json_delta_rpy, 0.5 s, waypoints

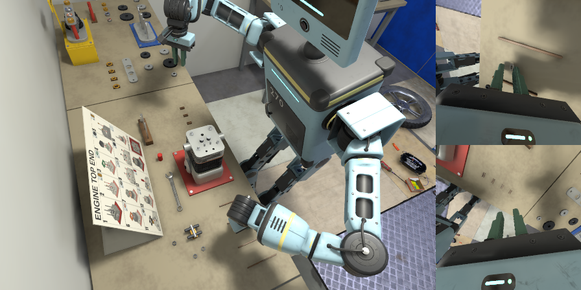R 398 -328 282, 0 1 -100, 71 -71 -1, 21. L 350 290 19, -34 0 -94, 94 1 -34, 19. Base. Camera 653 502 920, -30 -51 -81, -91 40 8

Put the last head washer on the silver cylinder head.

{"right": {"position": {"x": -0.3, "y": 0.1, "z": 0.3}}, "left": {"position": {"x": 3.8, "y": 5.7, "z": 7.6}, "rotation": {"roll": 0.0, "pitch": -19.5, "yaw": 0.0}, "grip": 0.26}, "base": {"forward": -0.1, "left": 0.0, "turn_left": 0.0}}
